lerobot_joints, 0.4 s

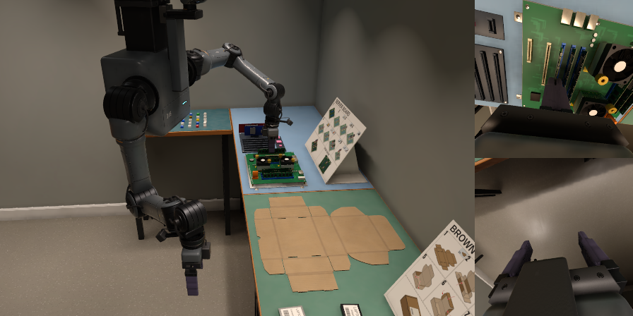R joints -3 -5 39 121 -5 -116 -48, 314 -448 99, 0 0 -100, 24 -97 0, 94. L joints 77 84 -106 107 -62 -10 -49, 336 487 74, 0 0 -100, 34 -94 0, 2. Torso joints 496. Base. Camera 673 -1230 897, -25 86 -45, 96 28 -1
{"right_j1.pos": -2.8, "right_j2.pos": -5.1, "right_j3.pos": 38.6, "right_j4.pos": 121.1, "right_j5.pos": -5.3, "right_j6.pos": -115.6, "right_j7.pos": -48.0, "right_grip.pos": 100, "left_j1.pos": 76.6, "left_j2.pos": 83.7, "left_j3.pos": -105.9, "left_j4.pos": 106.7, "left_j5.pos": -62.1, "left_j6.pos": -9.6, "left_j7.pos": -49.2, "left_grip.pos": 2, "t1.pos": 496.4, "forward.pos": 0.0, "left.pos": 0.0, "turn_left.pos": 0.0}

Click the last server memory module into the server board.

{"right_j1.pos": -2.8, "right_j2.pos": -5.1, "right_j3.pos": 38.7, "right_j4.pos": 121.1, "right_j5.pos": -5.3, "right_j6.pos": -115.6, "right_j7.pos": -48.0, "right_grip.pos": 100, "left_j1.pos": 77.7, "left_j2.pos": 81.6, "left_j3.pos": -109.7, "left_j4.pos": 105.3, "left_j5.pos": -59.3, "left_j6.pos": -9.8, "left_j7.pos": -48.7, "left_grip.pos": 0, "t1.pos": 496.5, "forward.pos": 0.1, "left.pos": 0.0, "turn_left.pos": 0.0}
